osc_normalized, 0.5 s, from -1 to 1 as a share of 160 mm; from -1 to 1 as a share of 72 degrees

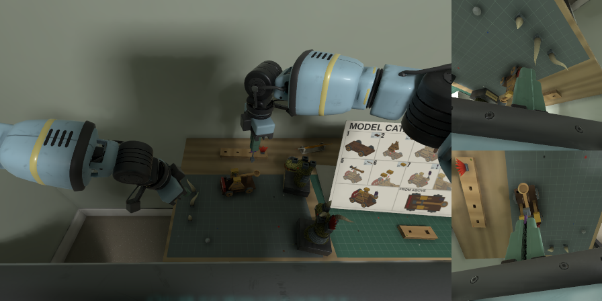R 510 -89 211, -2 0 -100, -98 -20 2, 3. L 398 115 137, 23 -33 -91, 82 57 0, 0. Base. Camera 88 -1 643, 68 0 -73, -1 -100 0

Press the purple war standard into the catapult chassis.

[0.140, 0.007, -0.292, 0.000, 0.000, 0.000, 1.00, 0.354, -0.735, 0.001, -0.271, -0.202, 0.067, 1.00, 0.000, 0.000, 0.000]
